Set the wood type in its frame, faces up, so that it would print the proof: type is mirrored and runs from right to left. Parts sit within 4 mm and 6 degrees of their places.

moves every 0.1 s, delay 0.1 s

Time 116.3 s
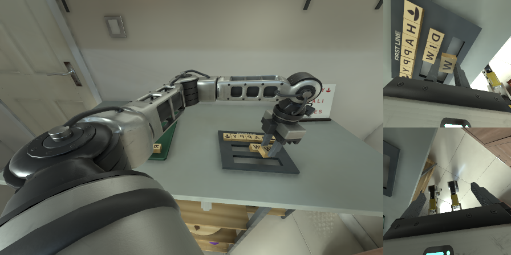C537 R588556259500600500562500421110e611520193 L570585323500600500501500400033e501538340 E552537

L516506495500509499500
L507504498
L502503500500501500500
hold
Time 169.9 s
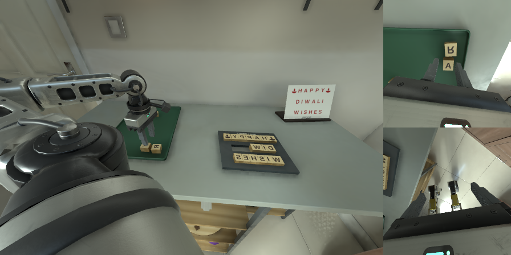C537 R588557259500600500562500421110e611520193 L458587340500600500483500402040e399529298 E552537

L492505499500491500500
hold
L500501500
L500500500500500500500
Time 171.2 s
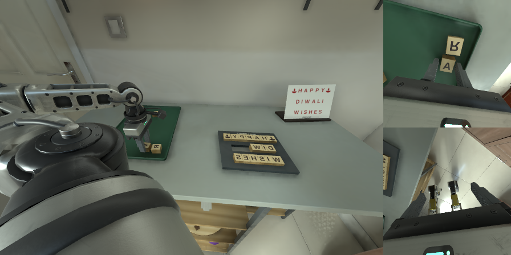C537 R588557259500600500562500421110e611520193 L456595340500600500491500400040e399528297 E552537

L500500500500500500476
hold
hold
hold
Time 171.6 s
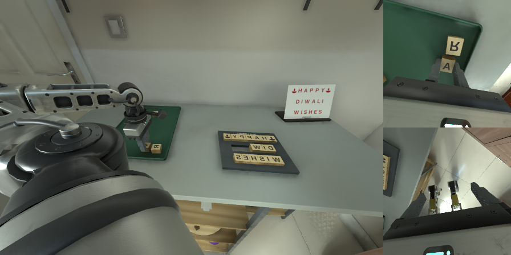C537 R588557259500600500562500421110e611520193 L456595340500600500491500400029e399528297 E552537

L500499500
L500494500
L500488500
L500482500
L500479500
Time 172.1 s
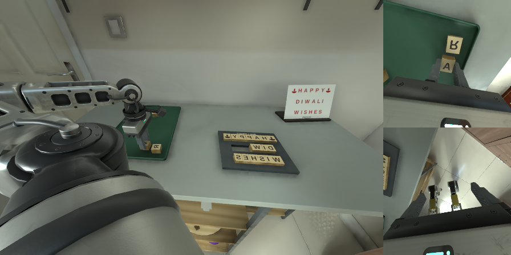C537 R588557259500600500562500421110e611520193 L455590340500600500491500400029e399527296 E552537

L498483502e499502498
L497489506e500503501
L493494514e501502504
L490498520e502500506
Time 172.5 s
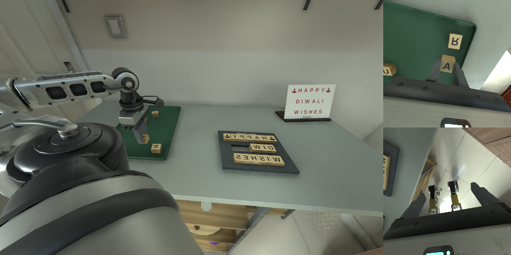C537 R588556259500600500562500421110e611520193 L454585342500600500491500400029e399528296 E552537

L488502524e502501507
L488505524
L490507521
L492508515
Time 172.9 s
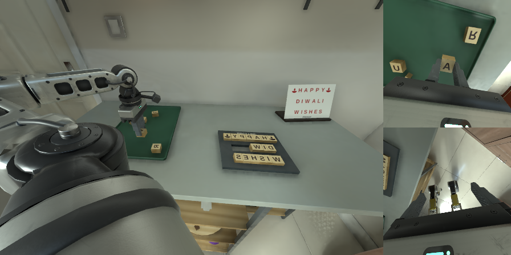C537 R588556259500600500562500421110e611520193 L449586352500600500491500400029e400528299 E552537

L495507509
L498506504
L500508501
L500511500
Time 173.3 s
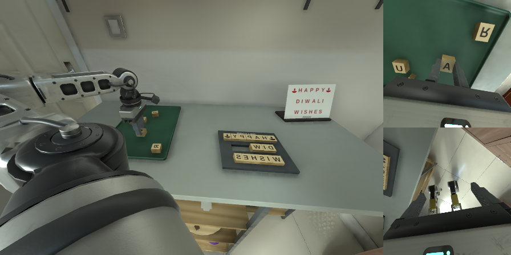C537 R588556259500600500562500421110e611520193 L448589355500600500491500400029e401528301 E552537

L500513500
L500512500
L500508500
L500505500
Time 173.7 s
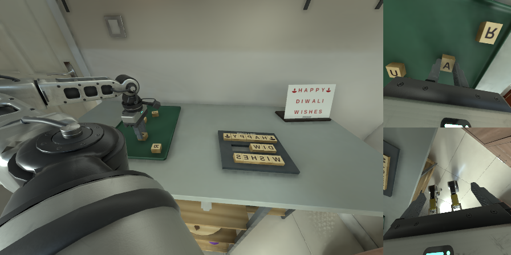C537 R588556259500600500562500421110e611520193 L448594355500600500491500400029e401528301 E552537

hold
hold
hold
L500500500500500500511
hold
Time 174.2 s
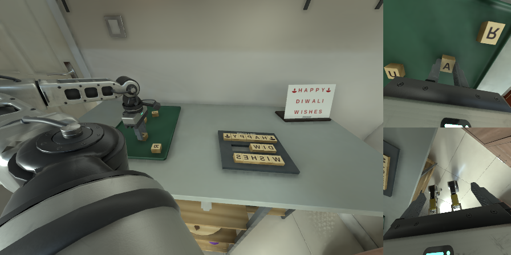C537 R588556259500600500562500421110e611520193 L448595355500600500491500400029e401528302 E552537

hold
hold
L500499500
L500497500
L500491500
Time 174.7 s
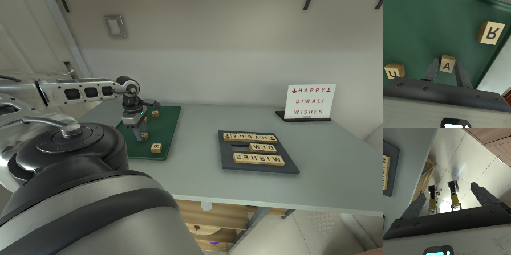C537 R588556259500600500562500421110e611520193 L448594355500600500491500400040e401528301 E552537

L500483500e498503497
L500483500500504500504
L500491500500509500500
L500498500500518500500
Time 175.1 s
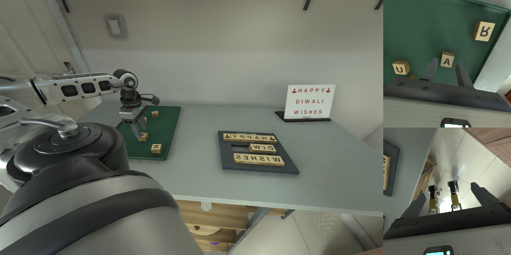C537 R588556259500600500562500421110e611520193 L448589355500600500485500401044e400529301 E552537

L500500500500529500500
L500500500500538500500e499502499
L500500500500542500500
L500500500500544500500
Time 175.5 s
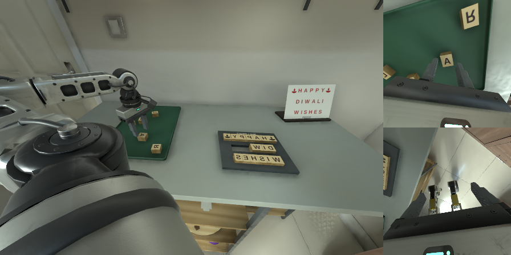C537 R588557259500600500562500421110e611520193 L448589355500600500444500417044e400529301 E552537

L500500500500545500500e500501500
L500500500500545500500
L500500500500544500500e500502500
L500500500500538500500
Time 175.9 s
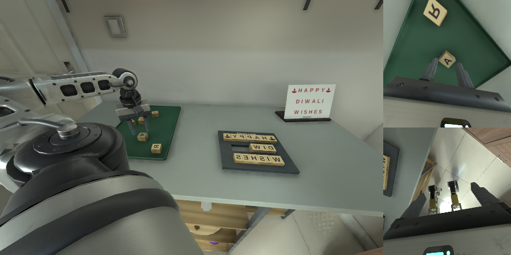C537 R588556259500600500562500421110e611520193 L448588355500600500404500470044e400529300 E552537

L500500500500529500500
L500500500500518501500
L500500500500509500500
hold
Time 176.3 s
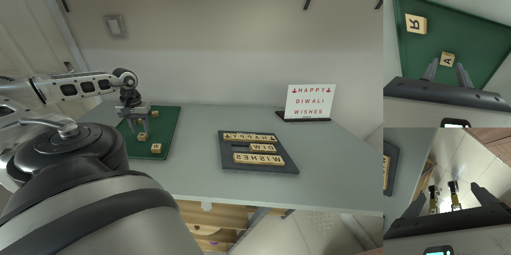C537 R588556259500600500562500421110e611520193 L448588355500600500400500509044e400529301 E552537

hold
L500500500500500500500
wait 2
L500506500e500505501
L500512500
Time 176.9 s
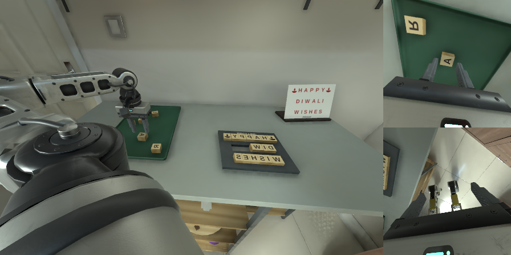C537 R588556259500600500562500421110e611520193 L448588355500600500400500509044e400529300 E552537

L500514500
L500513500
L500509500
L500504501500500500476
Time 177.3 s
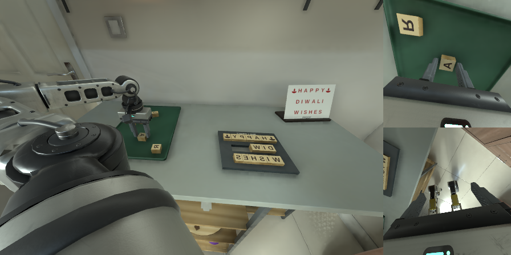C537 R588557259500600500562500421110e611520193 L448595355500600500400500509044e400530301 E552537

hold
L500500500
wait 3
L500499500
L500496500
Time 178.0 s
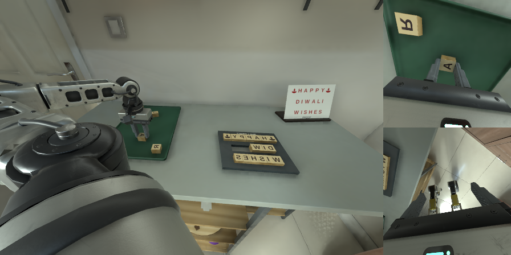C537 R588557259500600500562500421110e611520193 L448595355500600500400500509033e400530301 E552537

L500491500
L500482500
L501475500
L506477498500498500500
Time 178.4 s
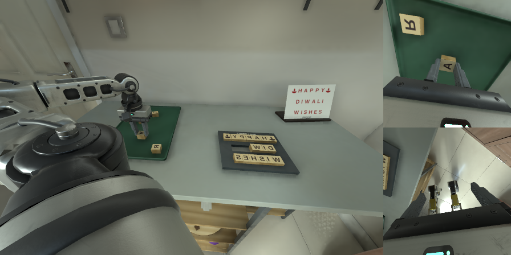C537 R588557259500600500562500421110e611520193 L448589355500600500400500509033e400530301 E552537

L513485497500495501500
L526493496500489501500
L539498494500483500500e511505524
L549500492500479499500
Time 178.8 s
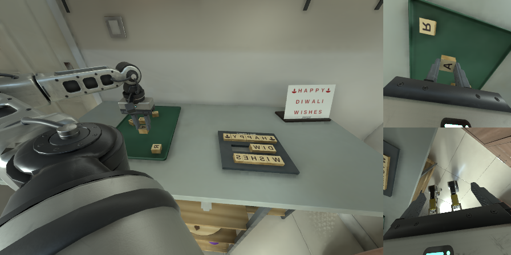C537 R588557259500600500562500421110e611520193 L454584354500600500400500500033e402529304 E552537

L555500491500477499500
L558500490499475500500
L559500490500475500500
L559500490500475499500
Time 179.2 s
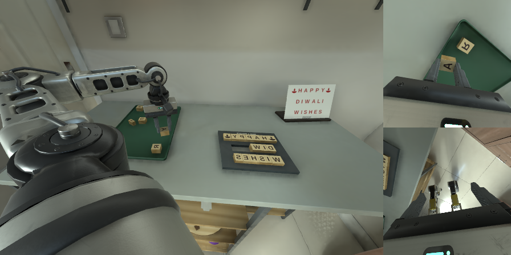C537 R588556259500600500562500421110e611520193 L480583350499600500407499463033e416532325 E552537

L558500490500474499500
L558500490500474500500
L559500490500475500500
L559500491500475499500e555508525
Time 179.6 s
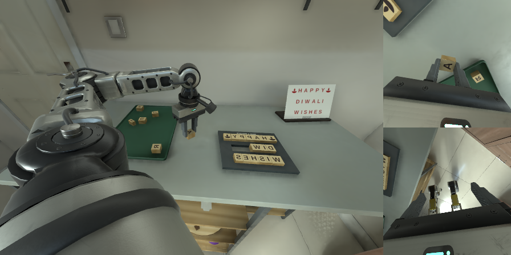C537 R588556259500600500562500421110e611520193 L506583345499600500427499431033e438537341 E552537

L558500490501475499500e557503520
L558500490501475499500e558502514
L558500490500475500500e558505509
L557502490500475500500
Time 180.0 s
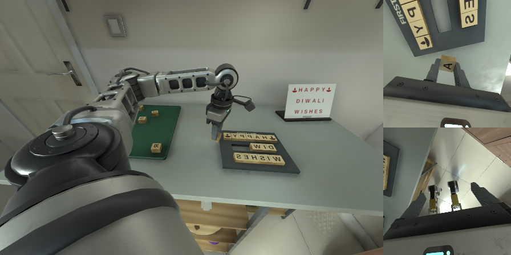C537 R588556259500600500562500421110e611519193 L531583341500600500458500409033e463539347 E552537

L553504491500477499500
L543506493500482499500
L530507495501487499500
L516506497501492499500
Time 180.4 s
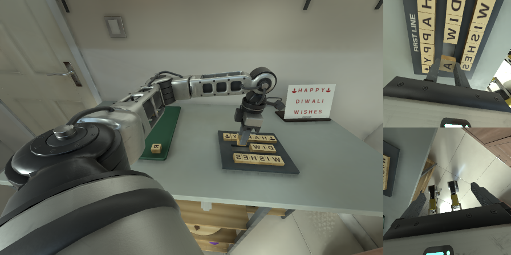C537 R588556259500600500562500421110e611520193 L552585338500600500487500401033e482540346 E552537

L507505499
L502503501500499500500
hold
hold
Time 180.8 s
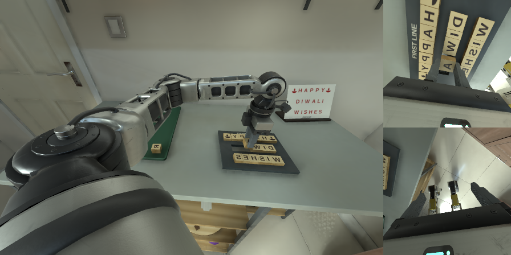C537 R588556259500600500562500421110e611520193 L555587337500600500492500400033e484541346 E552537

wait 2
L499501499
L499504499
L499507500
L500510500
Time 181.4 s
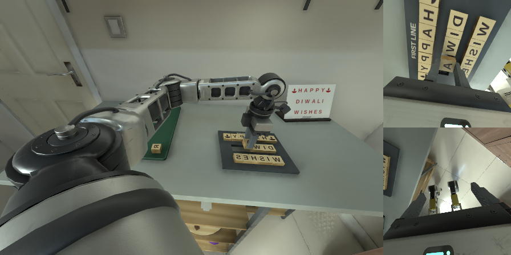C537 R588556259500600500562500421110e611520193 L555589337500600500492500400033e484542346 E552537

L500510500
L501509500
L501508500
L502507500
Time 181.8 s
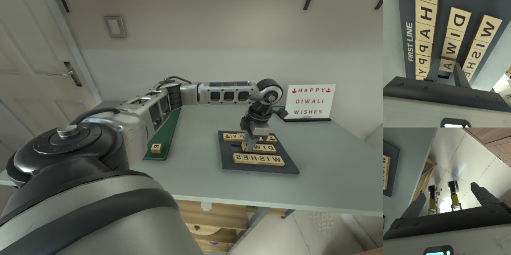C537 R588556259500600500562500421110e611520193 L555592337500600500492500400033e484543346 E552537

L502504500
L502502500
L501501500
hold
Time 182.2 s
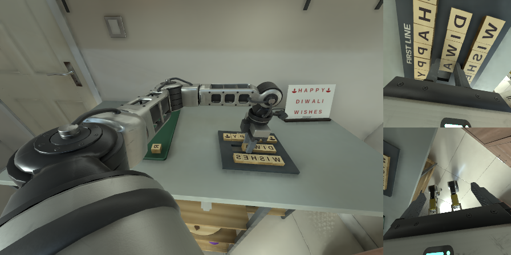C537 R588556259500600500562500421110e611520193 L556594337500600500492500400033e484544346 E552537

hold
L500500500500500500511
hold
hold
hold
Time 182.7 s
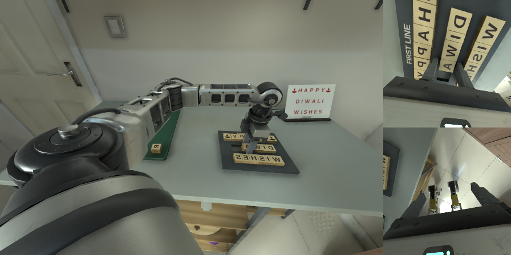C537 R588556259500600500562500421110e611520193 L556594337500600500492500400044e484544346 E552537

L500499500
L500496500
L500489500
L498480501500501500500
L490479506500503501500
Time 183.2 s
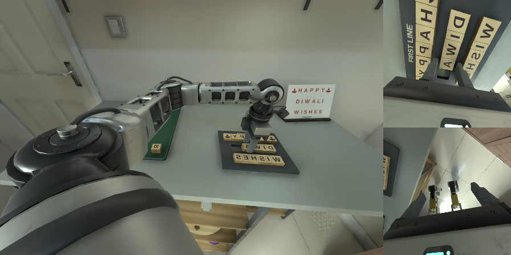C537 R588556259500600500562500421110e611520193 L555589337500600500492500400044e484542346 E552537

L480486513499507500500
L468495520499511500500
L457499527500514500500
L450500531500516500500
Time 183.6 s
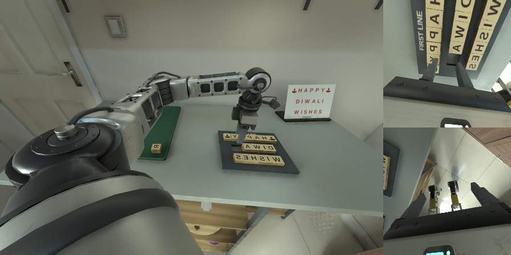C537 R588556259500600500562500421110e611520193 L545585344500600500479500402044e476540347 E552537

L447500533500517500500
L447500534500518500500
L447500534500518501500
L447500534500518501500
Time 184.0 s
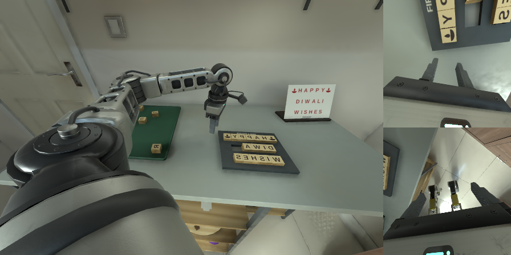C537 R588556259500600500562500421110e611520193 L519585360500600500452500412044e449539345 E552537

L447500534500518500500
L446500534500518500500
L446500534500518501500
L447500534500518501500
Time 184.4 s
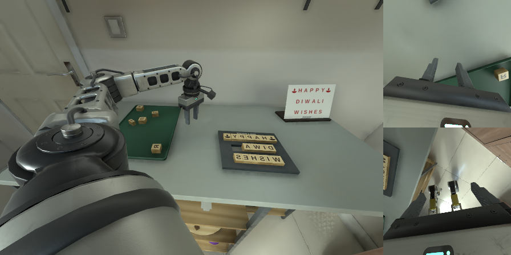C537 R588556259500600500562500421110e611520193 L495585375500600500431500428044e434536338 E552537

L447500534500518500500
L447500534500518500500
L447500533500518500500
L448501533501518500500
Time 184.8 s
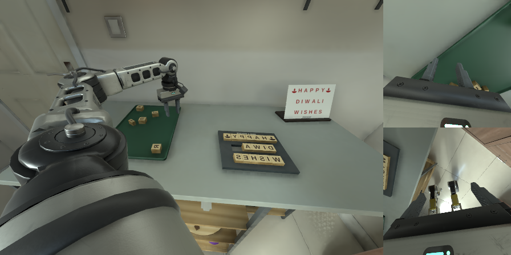C537 R588556259500600500562500421110e611520193 L472585390500600499414500449044e427535334 E552537

L449503532501517500500
L456504528500515501500
L467506521500512501500
L479506514501508501500
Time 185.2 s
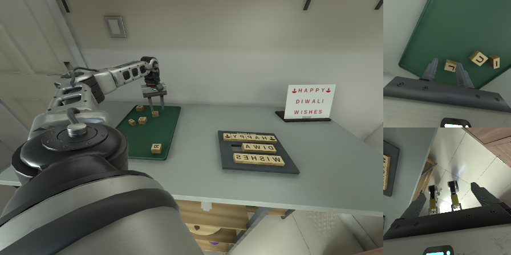C537 R588556259500600500562500421110e611520193 L453587401500600499405500469044e427535334 E552537

L490505507501504500500
hold
L500501500
hold
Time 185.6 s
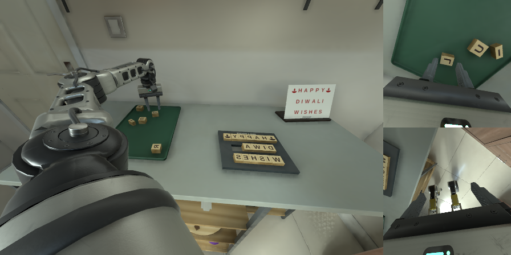C537 R588556259500600500562500421110e611520193 L450588403500600500404500472044e427535335 E552537

hold
hold
L500506501
L500512501
L501514500
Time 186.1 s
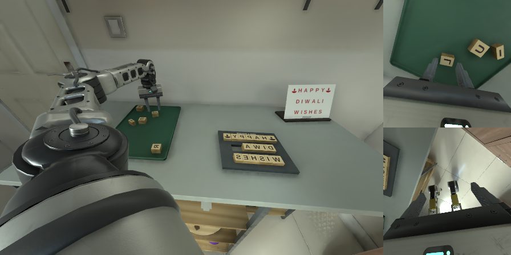C537 R588556259500600500562500421110e611520193 L450590404500600500404500472044e428535335 E552537

L501513500
L500509500
L500504500500500500476
hold
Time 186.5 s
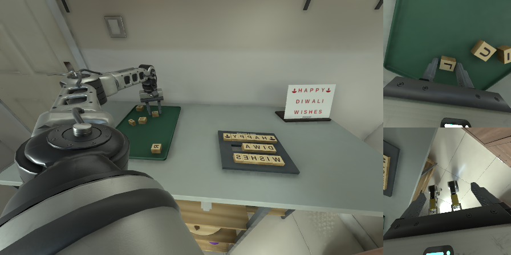C537 R588556259500600500562500421110e611520193 L450595403500600500404500472033e428536335 E552537

hold
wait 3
L500499500
L500496500
L500492500
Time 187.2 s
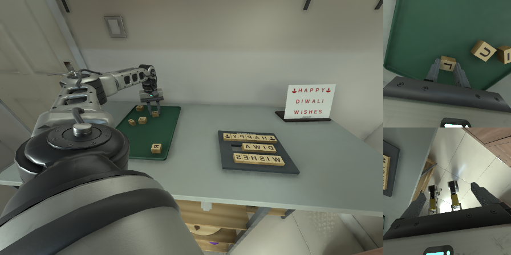C537 R588556259500600500562500421110e611520193 L450594403500600500404500472033e428536335 E552537

L500482500
L500474499
L504477496500498500500
L511485492500496501500
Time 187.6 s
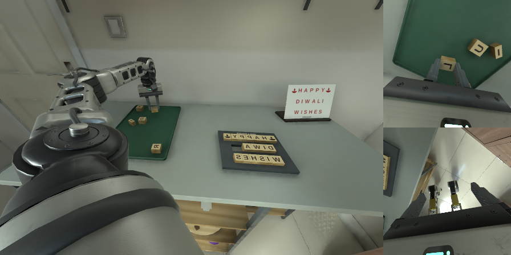C537 R588556259500600500562500421110e611520193 L451585403500600500404500471033e427535335 E552537

L524493485500491500500
L536498477500487500500
L545500470499484500500
L550500466499482500500
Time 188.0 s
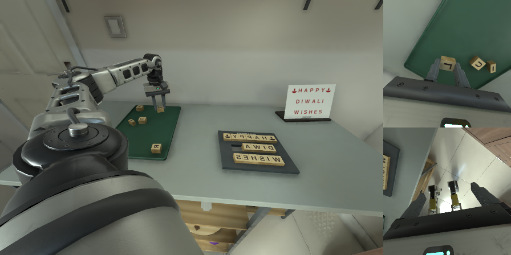C537 R588556259500600500562500421110e611520193 L465583394500600500411500454033e426534334 E552537

L553500464500481499500
L553500464500481499500
L553501464499481500500
Re500501500 L554501464499481500500e521502513
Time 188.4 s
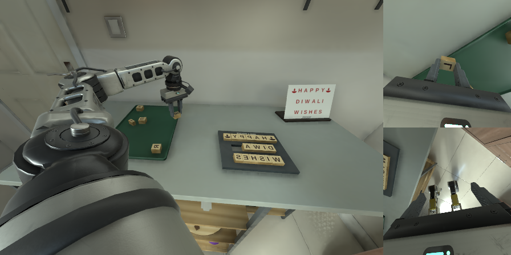C537 R588556259500600500562500421110e611520193 L486583380500600501425500434033e428535335 E552537

L554500464500481499500
L553498464500481499500
L553501464499481500500
L553500465500480500500
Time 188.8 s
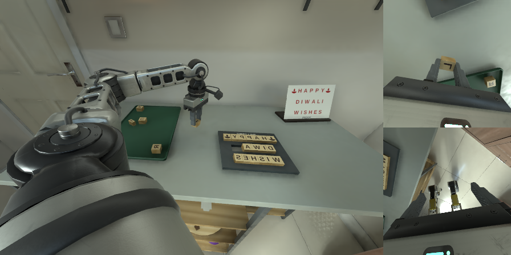C537 R588557259500600500562500421110e611520193 L512584362500600500449500414033e443538343 E552537

L553500464500480500500
L553500464500481499500e547501510
L551502466500481499500
L548503468500482500500
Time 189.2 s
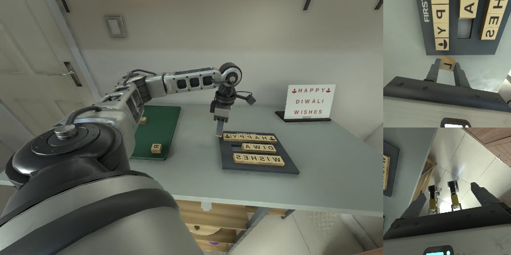C537 R588556259500600500562500421110e611520193 L532583348500600500472500404033e458538347 E552537

L539506473500486500500
L527507481500490499500
L515506490500494499500
L506505496
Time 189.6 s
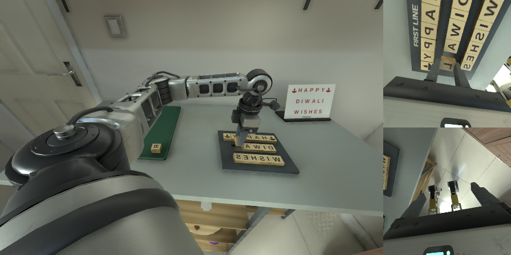C537 R588556259500600500562500421110e611520193 L547586338500600500491500400033e476540347 E552537

hold
hold
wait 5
L499501501
L499504501
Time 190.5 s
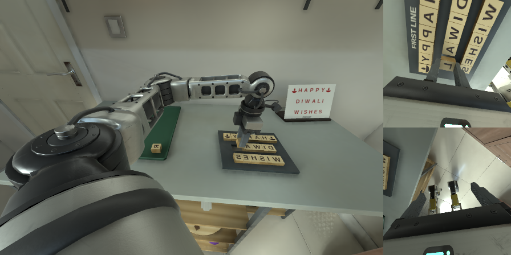C537 R588556259500600500562500421110e611520193 L548587338500600500492500400033e477541347 E552537

L499507500
L500509500
L501510500
L501510500
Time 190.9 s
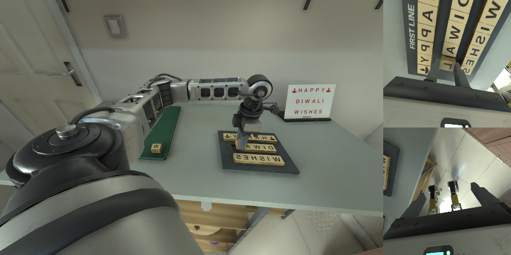C537 R588556259500600500562500421110e611520193 L548589338500600500492500400033e476542347 E552537

L501508500
L501506500
L502504500
L502503500
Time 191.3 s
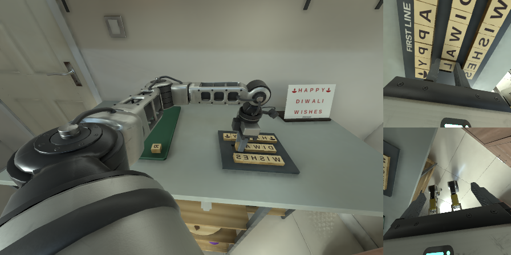C537 R588556259500600500562500421110e611520193 L548593338500600500492500400033e477543347 E552537

hold
hold
hold
L500500500500500500511
hold
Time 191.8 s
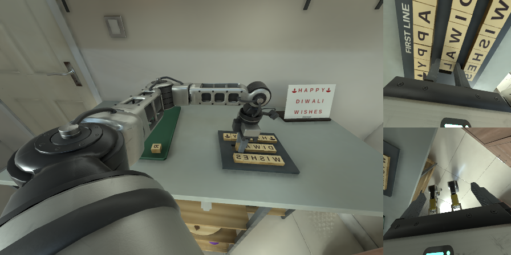C537 R588556259500600500562500421110e611520193 L549594338500600500492500400033e477543347 E552537

hold
hold
L500499500
L500496500
L499489500500499500500
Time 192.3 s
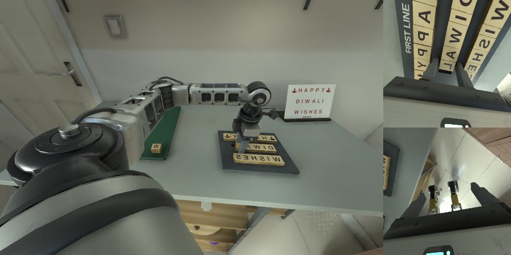C537 R588556259500600500562500421110e611520193 L548594338500600500492500400044e477543347 E552537

L498480501500497500500
L491479504500491500500
L481486507500482500500
L469494512500471500500
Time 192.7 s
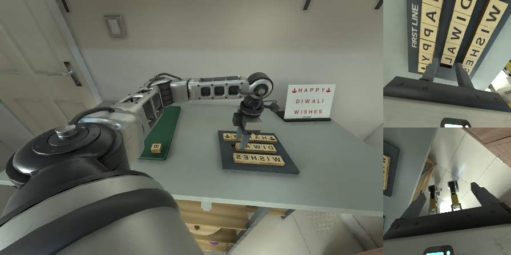C537 R588556259500600500562500421110e611520193 L546586339500600500502500400044e473540347 E552537

L459499516500460500500
L453500518500453500500
L450500519500451500500
L449500519499450500500
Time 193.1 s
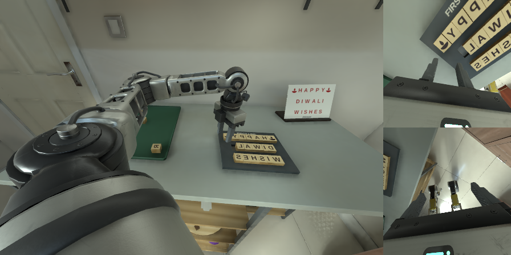C537 R588556259500600500562500421110e611520193 L527585346500600500559500419044e453539346 E552537

L449500519499450500500
L449500519500450501500
L449500519500450501500
L449500519500450501500
